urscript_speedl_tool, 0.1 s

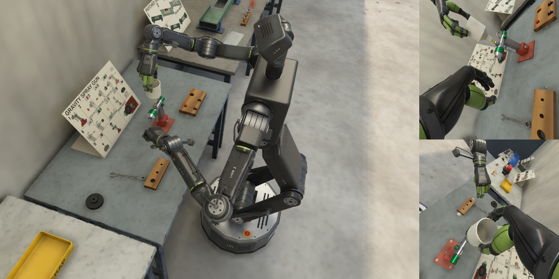R -207 939 1096, 1 100 1, -23 1 -97, 63, tips 15 8 124, 24 87 125, 6 86 125, -10 43 56, -22 42 51. L -193 1071 857, -44 89 14, 32 30 -90, 18, tips 15 -30 124, 24 -64 125, 6 -63 125, -10 -40 66, -21 -39 60. Base. Camera 2042, 4 77 64, 100 -6 0

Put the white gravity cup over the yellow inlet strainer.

speedl(in_tool([0.002, -0.007, 0.000, 0.00, 0.00, 0.00]), a=5) # right
rq_move(127) # right
set_thumb([0.000, 0.000, 0.000]) # right
set_index([0.000, 0.000, 0.000]) # right
set_middle([0.000, 0.000, 0.000]) # right
set_ring([0.000, 0.000, 0.000]) # right
set_little([0.000, 0.000, 0.000]) # right
speedl(in_tool([0.000, 0.000, 0.000, 0.00, 0.00, 0.00]), a=5) # left
rq_move(206) # left
set_thumb([0.000, 0.000, 0.000]) # left
set_index([0.000, 0.000, 0.000]) # left
set_middle([0.000, 0.000, 0.000]) # left
set_ring([0.000, 0.000, 0.000]) # left
set_little([0.000, 0.000, 0.000]) # left
set_base([0.000, 0.000, 0.00])
